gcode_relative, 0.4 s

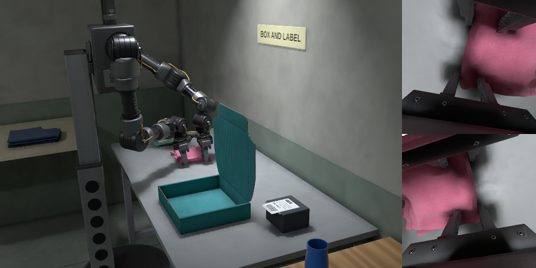R 351 -3 18, 15 15 -98, -4 -99 -16, 40. L 457 -10 18, 7 13 -99, 4 99 13, 40. Base. Camera -120 -1911 781, 27 91 -30, 95 -30 -4

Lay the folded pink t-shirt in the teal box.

T1 G91 G1 X0.5 Y4.4 Z-0.1 A-0.1 B0.1 C0.0 S34.0
T2 G91 G1 X0.5 Y4.3 Z0.2 A0.2 B0.1 C-0.1 S34.1
